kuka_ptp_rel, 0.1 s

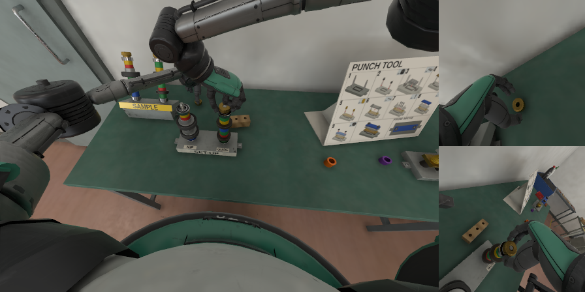R joints 116 -4 -111 86 99 -104 152, 423 40 215, -1 0 -100, 34 -94 0, 33, tips 16 22 124, 24 70 125, 6 69 125, -10 43 56, -22 42 51. L joints 73 33 -84 69 42 -57 62, 654 195 44, 0 0 -100, -98 -21 0, 50, tips 15 -14 124, 24 -79 125, 6 -79 125, -10 -40 66, -21 -39 59. Torso joints 304. Base. Head 8 55. Camera 100 10 524, 52 8 -85, 14 -99 -1

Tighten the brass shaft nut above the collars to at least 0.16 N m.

R: PTP_REL {A1 0.92, A2 3.20, A3 0.04, A4 5.74, A5 -5.13, A6 4.31, A7 -7.31}
R: GRIP(36.8)
L: GRIP(50.5)
